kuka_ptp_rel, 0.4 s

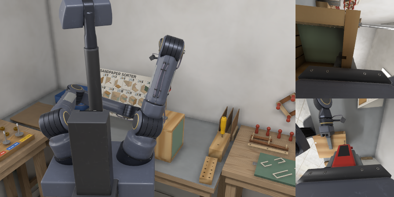R joints -14 13 -17 91 -18 77 -64, 434 -296 354, -1 -2 -100, 91 -41 0, 42. L joints 1 93 48 82 31 39 -38, 341 -287 193, -42 -91 0, 0 0 100, 15. Torso joints 581. Base. Camera -1112 -225 1019, 90 2 -43, 2 -100 0

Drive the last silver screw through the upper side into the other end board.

R: PTP_REL {A1 0.25, A2 0.20, A3 -0.07, A4 0.44, A5 0.02, A6 -0.71, A7 -0.11}
R: GRIP(31.8)
L: GRIP(0.0)
